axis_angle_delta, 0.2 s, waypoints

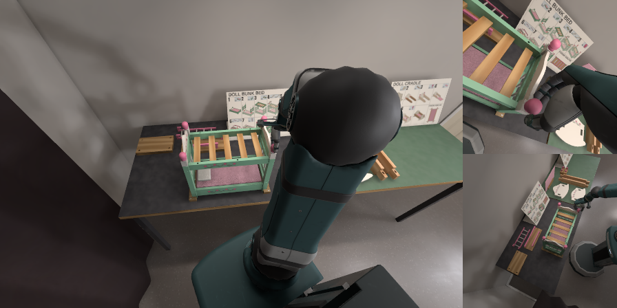R 381 -240 343, -24 11 -96, 81 -53 -26, 33, tips 15 23 124, 21 71 126, 4 71 126. Base. Camera 8 139 895, 57 -29 -77, -45 -89 0

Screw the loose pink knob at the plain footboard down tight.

position: 0.3 0.1 0.1; rotation: 0.13 0.51 0.85 27.5; gripper: 3.3; thumb: 0.0 0.0 0.0; index: 0.0 0.0 0.0
base: 0.0 0.0 0.0
